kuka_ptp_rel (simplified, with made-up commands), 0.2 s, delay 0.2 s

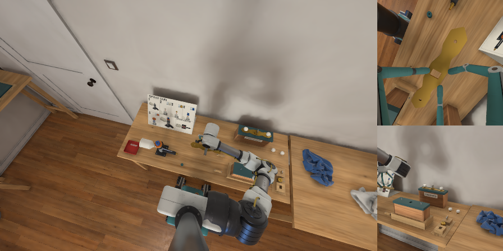R joints 47 28 -73 123 55 -104 84, 414 -12 173, 0 -1 -100, 100 1 0, 48, tips 0 -34 176, 24 14 176, -25 14 176. Torso joints 521. Base. Camera 37 28 1246, 43 11 -90, 27 -96 0

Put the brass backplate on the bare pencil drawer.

PTP_REL {A1 0.04, A2 -0.15, A3 -0.05, A4 -0.08, A5 -0.02, A6 -0.08, A7 0.07}
GRIP(32.6)
SET_base({forward -10.8, left -48.9, turn_left 0.01})
